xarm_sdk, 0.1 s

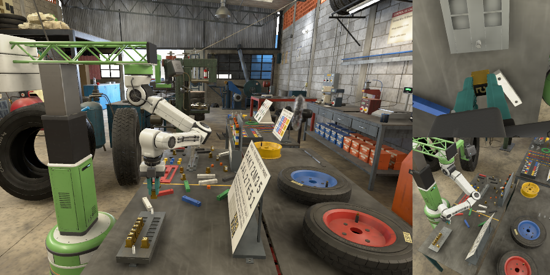R 480 -354 119, 0 0 -100, -99 -11 0, 17. Base. Camera 742 -1265 588, -5 97 -25, 100 5 1
arm.set_servo_cartesian([480.0, -353.8, 118.7, 179.8, 0.2, -83.6])
arm.set_gripper_position(158)
base.move(0.0, 0.0, 0.0)

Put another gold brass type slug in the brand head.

arm.set_servo_cartesian([465.5, -411.3, 118.7, 180.2, -0.2, -87.0])
arm.set_gripper_position(4)
